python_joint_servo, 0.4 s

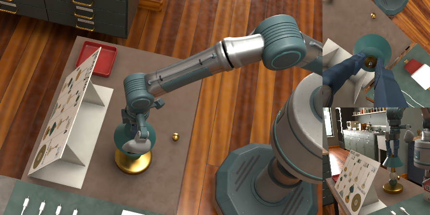R joints -46 50 71 1 59 -1, 505 489 1008, -1 0 -100, -72 69 1, 28. Torso joints 260. Base. Camera 187 976 2241, 22 -43 -88, -81 -58 8
arm.servo_j([-0.797, 0.871, 1.237, 0.011, 1.034, -0.015])
arm.gripper.move(0.028)
torso.move(0.260)
base.move(0.000, 0.000, 0.000)

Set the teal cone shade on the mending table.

arm.servo_j([-0.797, 0.808, 1.192, 0.008, 1.144, -0.014])
arm.gripper.move(0.022)
